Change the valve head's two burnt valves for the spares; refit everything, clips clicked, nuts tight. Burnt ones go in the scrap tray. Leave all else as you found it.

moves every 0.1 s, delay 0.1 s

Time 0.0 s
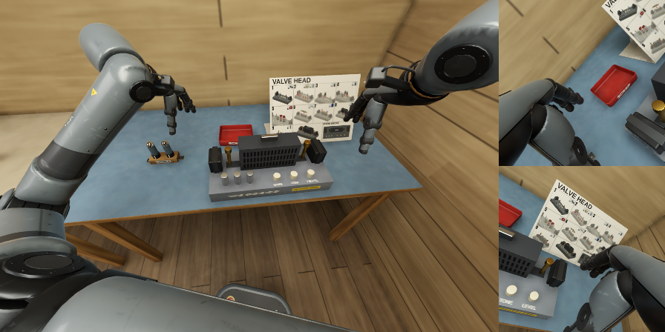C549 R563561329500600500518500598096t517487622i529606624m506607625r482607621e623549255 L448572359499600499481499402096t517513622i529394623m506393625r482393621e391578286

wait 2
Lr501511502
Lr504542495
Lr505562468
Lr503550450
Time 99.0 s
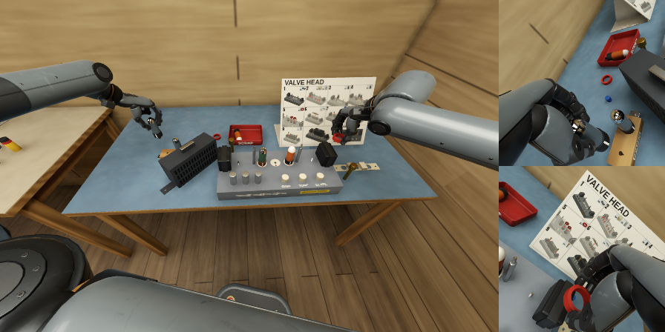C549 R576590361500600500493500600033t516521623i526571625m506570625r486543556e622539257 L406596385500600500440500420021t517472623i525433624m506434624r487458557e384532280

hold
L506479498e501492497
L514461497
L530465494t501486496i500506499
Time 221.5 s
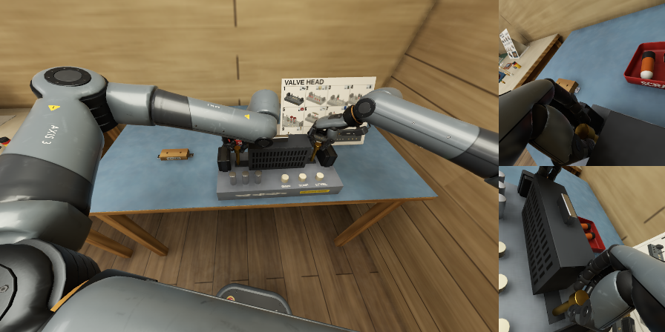C549 R562603365500600500425500566018t517529623i525564624m506564624r487540566e616550269 L489604361500600500585500448019t517471623i525435624m506436624r487460566e427536318

R500499500500539500500t504532486i499485494m500485493r500500497 L499499500500539500500t504469487i499515495m500515493r500500497
R500499500501544500500t504528489i499485495m500486494r500500497 L499499500500544500500t503477491i499511496m500511495r500500497
R500499500501545500500t504530488i499484495m500484494r500500497 L499499501500545500500t503475490i499512496m500512495r500500497
R500499500501548500500t504528489i499485495m500485494r500500497 L499499501501547500500r500500497
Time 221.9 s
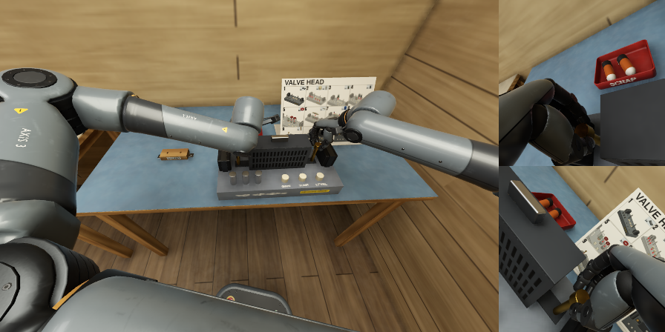C549 R562603365500600499472501596015t517531623i525563624m506564624r487540562e618549266 L489604361500600499544499410016t517469623i525437624m506437624r487460562e416535314

R500500500501552500500t503524491i499487496m500487495r500500497 L499499501501552500500t503475490r500500497
R500500500500555500500t503518494i499489497m500490496 L499499502501555500500t503477492i499510497m500510496e467494472
R501500499500555500500t502514496i499492498m500492497r500501498 L499499502501555500500t502479493i499509497m500509496r500499498
R501499499500546500500t501510497i499493498m500493497r500501498 L500498502501546500500t502481493i499508497r500499498
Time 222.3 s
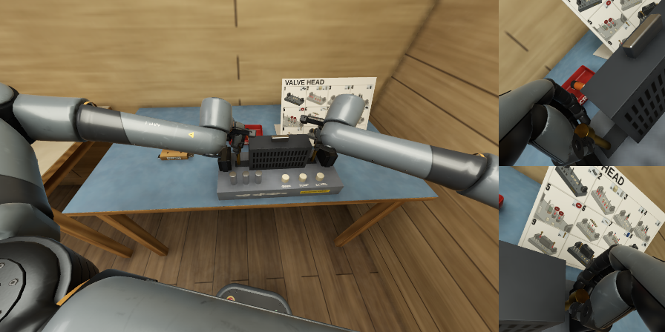C549 R562603365500600500555500584016t517531623i525564625m506564625r487541559e611554276 L489604361499600499460499408016t517469623i525437624m506437624r487459558e399533301

R501499499500526500500t501508498i500494498m500494498 L500498503501526499500t501482494m500508497
Rt501507498r500501499 Li499507498m500507497r500499499
Rt502509497i499493498m500493497 Lt501478492i499508497m500508496
R501500498t502513496i499492497m500492496r500501499 Lt501477492i499509497r500499499
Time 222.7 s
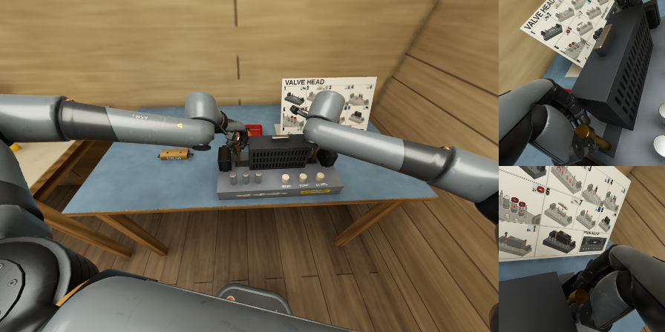C549 R562603365500600501572499569017t517531623i525564625m506564625r487542557e607556280 L489604360500600500440500420016t518470623i525437624m506438624r487458557e397532299

R500500498499502500500t501508498i500495499m500495498 L501498502501502500500t501486496i500505498m500505498
R500499498499508500500t500501500i500499500m500499500r500499500 L501498502501507500500t500498500i500501500m500501500r500501500
R501499498499510500500t500499500i500501500m500501500r500499501 L501498502500510500500t500501500i500499500m500499500r500501501
R500500499499506500500t500498500i500501500m500502500 L500499502t500501500i500498500m500498500
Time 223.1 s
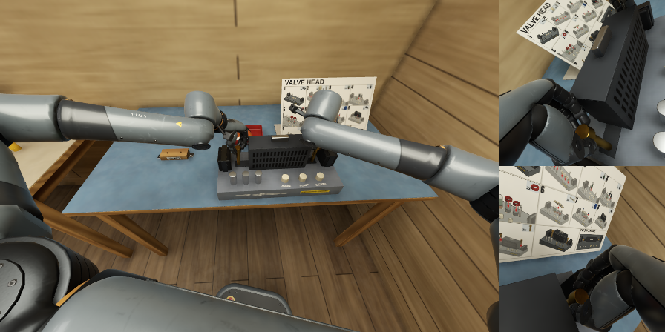C549 R562603365500600501578499563019t517530623i525566625m506564625r487542557e606556282 L489604361500600500434500425019t518473624i525437624m506437624r487458557e397532298

R499500499499494500500t500498500i500501500m500503500 L499500501500494500500t499501499i500497500m500497500
R500501500499473500500t500498500i500502500m500503500e516493485 L499500500500473500500i500498500
R501501500499456500500m500502500 L501500499500456500500
R501500499499447501500 L502499500500447499500
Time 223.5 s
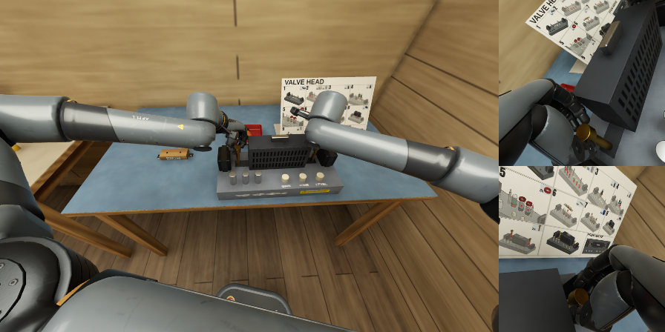C549 R562603365501600500561500580023t517528623i525568625m506567624r487542557e608555279 L489604361499600500454499411023t517474623i525434624m506435624r487459557e398533299

R501500500500445501500t500498500r500499504e523489470 L502499500500445499500i500501500
R501500501500446501500r500499505 L501500500500446500500i500500501m500499500r500500501
R500499500500448501500r500499506e511485484 L500501500500449501500m500498500r500501503
R500499500500452501500r500500505 L500500500500452501500t500501501i500498501r500501505
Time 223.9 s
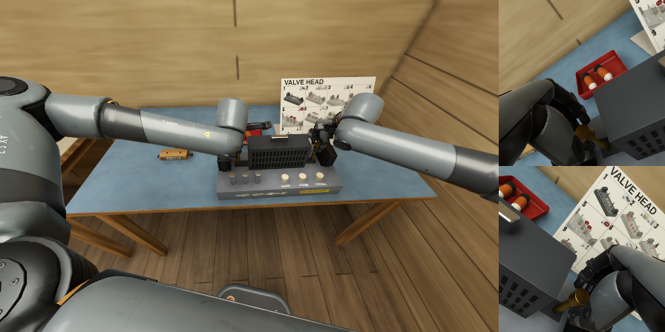C549 R562603365501600499487501599026t517526623i525569625m506568624r487540561e617551268 L489604361501600500530499405023t517474623i525434624m506434624r487459558e408536309

R501499501500455501500r500500504 L500500500500454501500i500498500r500501506
R500500501500460501500t500503501i500495500m500496500 L501500499499459501500t500498501i500503500m500503501r500500507e535504515
R499498501501470501500i499494500m500495500 L501500499499471501500t500495500e527494509
R498498500500482501500t500504500 L500500500500482500500m500504500r500500502e516490504
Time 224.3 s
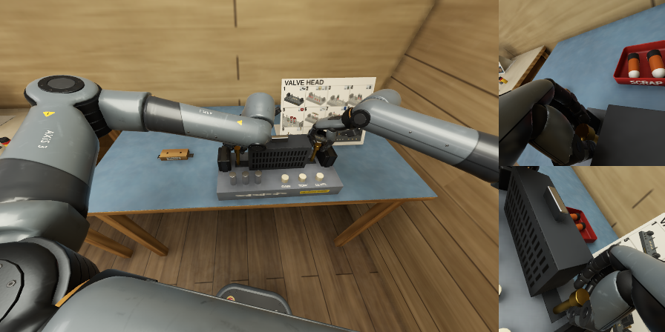C549 R562603365501600500428500570021t517527624i525565625m506565625r487540566e617549268 L489604361500600500582500443021t517472624i525435625m506435625r487460566e425538318

R499498499500492501500t500506499i500496499m500498499 L499499499500492500500t500494499i500502499m500502499
R499499499500503500500t501514496i499493498m500495498r500500498 L500499499500503500500t502483494i499508497m500507496r500500497
R500500500500522500500t502517495i499492497m500493497r500500497 L500500499500521500500t503472489i499513495m500512494
R500499500500536500500t502514495r500500497 L499499500500536500500r500500497
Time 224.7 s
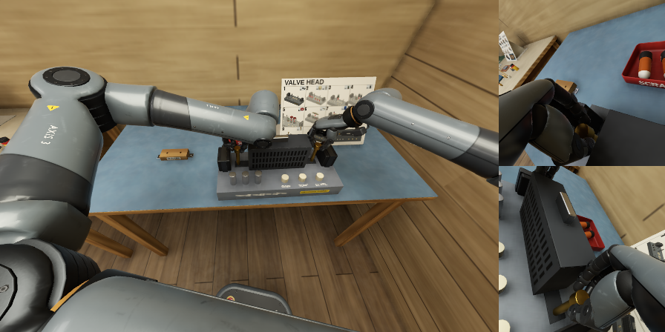C549 R562604365500600500428500570017t517530624i525563625m506564624r487540565e616549269 L489604361500600500582500443016t517469623i525436624m506436624r487460565e426536318

R500499499500543500500t502514496i499492498m500492498r500500497 L499499500500543501500t503474489i499514495m500512495r500500497
R500499500501546500500t503514496m500492497r500500497 L499499501500546501500t503473489r500500497
R501499500501549500500t504516495i499491497m500490496r500500497 L499499501501548500500t502475490m500511496r500500497
R501499500501553500500t505514496i499492497m500491496r500500497e489528516 L499499501501552500500t502476491i499512496m500510496r500500497
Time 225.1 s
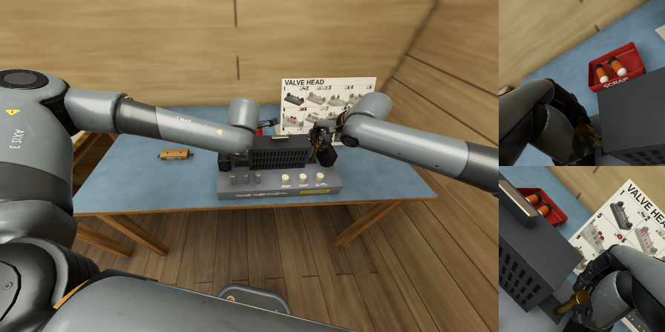C549 R562604365500600499483500599016t514531623i525562625m506565625r487540561e618548266 L489604361499600499533500405015t518469623i525437624m506437623r487460561e414535313

R502500500500556499500t505511497i500494498m500491497 L499499502500556500500t500478492m500508497
R504500499500557500500m500489496r500501498 L500499502500556500500t498480493i499510497m500506497r500499498e472492474
R504499498500550499500t504512497m500487495r500501498e475503529 L500498501501550500500t496481493r500499498
R505500497500531498500t502511497m500486494e484497518 L500498502502530499500t494482494i499508498m500504498
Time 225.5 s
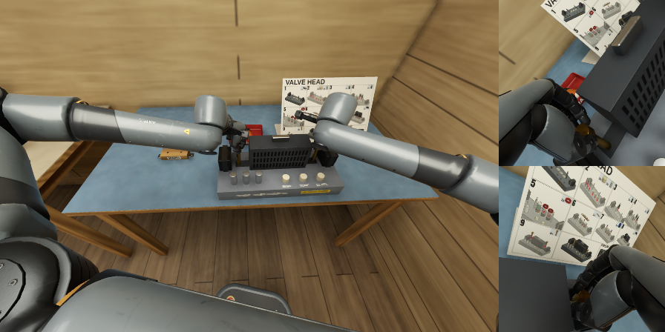C549 R562603366498600501565500576014t518533623i525560624m506567626r487541558e609557278 L490604360499600499448499415014t523468623i525438624m506438623r487459558e399532300

R505500496t501510497r500501499 Lt493483494m500505498r500499499
Rt501509498i500497499m500489496
Rt500509498i500496499m500490497r500501499 Lt492483494i500505498r500499499
R505500495t500506498i500497499m500493498 Lt495488496i500503499m500504499
Rt500502499i500499499m500498499r500499500 L498498503t498496499i500501500m500501500
R506499495498502500500t500499500i500500499m500500499r500499501 L498497503500500501500t500501500i500499500m500499500r500501501
